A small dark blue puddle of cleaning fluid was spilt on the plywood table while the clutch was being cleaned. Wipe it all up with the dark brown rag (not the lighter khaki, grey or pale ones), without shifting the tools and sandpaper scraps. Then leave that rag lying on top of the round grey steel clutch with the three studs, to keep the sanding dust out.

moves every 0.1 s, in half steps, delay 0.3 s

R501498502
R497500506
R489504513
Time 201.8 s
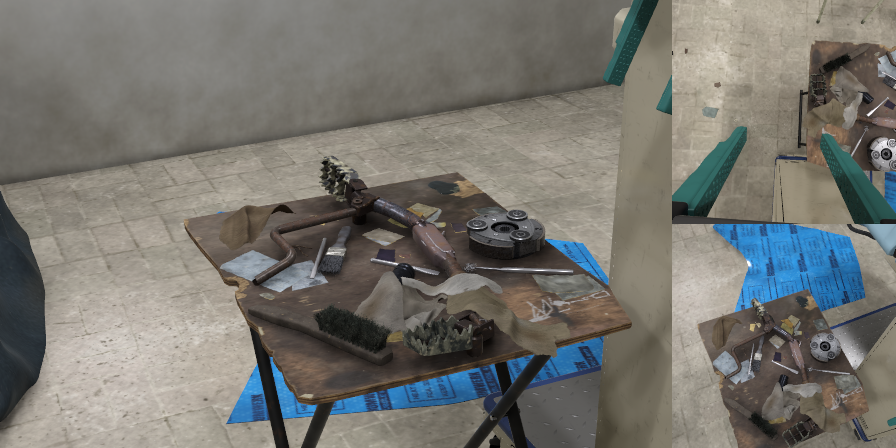C525 R567575484464593489468498595080e549508571

R476510526499502503500
R463518540
R450526557499502505500e469502558
R438530569499504505500e465504570
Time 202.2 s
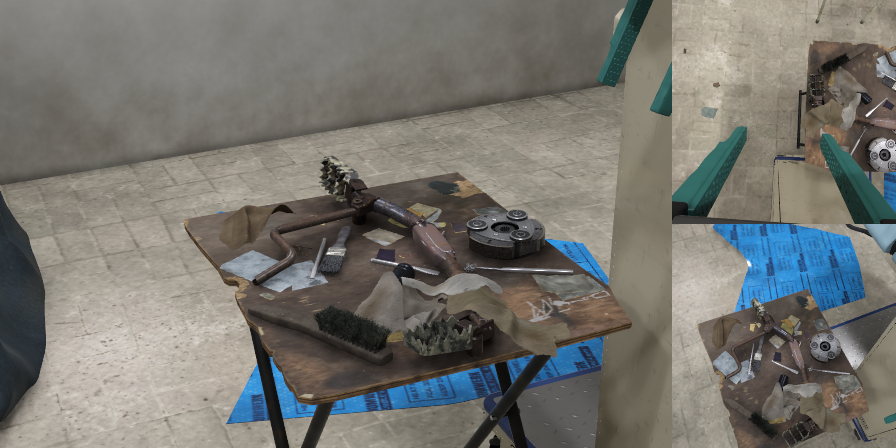C525 R565576486464593489468498595080e548508572

R434532576499504505500e466504576
R435534578499504505500e471502580
R434536581499504505500e473504581
R436534580499504505500e478506580
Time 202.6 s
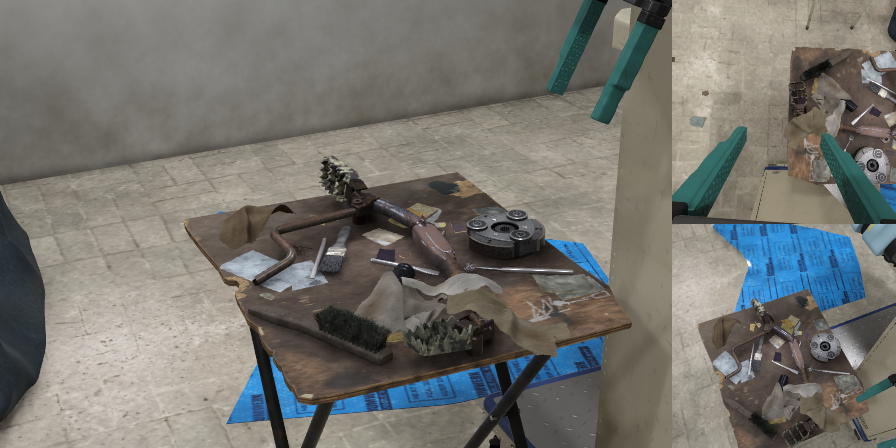C525 R554582498460591489470498595080e542508583

R436532580499504505500e481508581
R437532582499504505500e486508583
R439534582500504504500e488510582
R439536582500504504500e492512581
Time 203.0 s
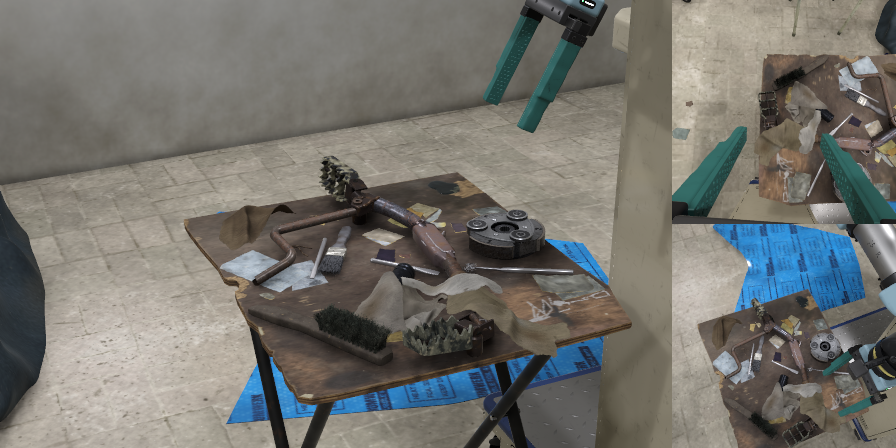C525 R539589515456589489473499596080e536509601

R439534582499504505500e495514582
R440532584499504505500e498516583
R442532583499504505500e502516582
R443534585499504505500e507518579
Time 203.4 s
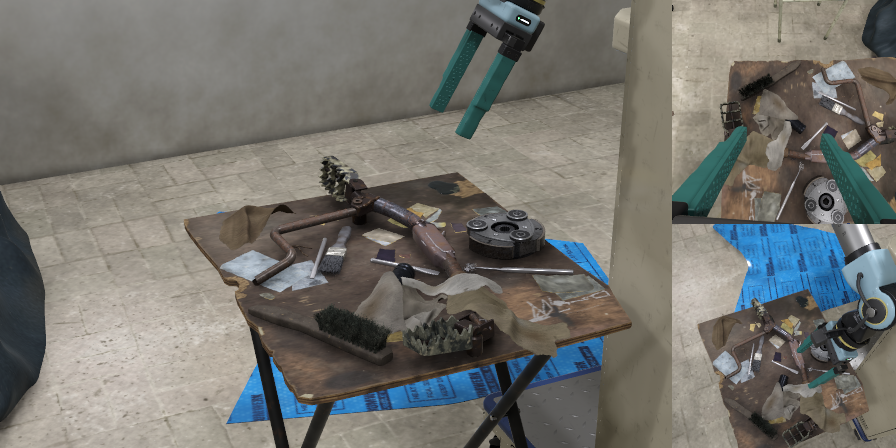C525 R526597532453587489475499597080e533511619

R444534586500504507500e508520581
R444532586500504507500e512522579
R446534585499504505500e516524579
R447534587499504505500e519526579
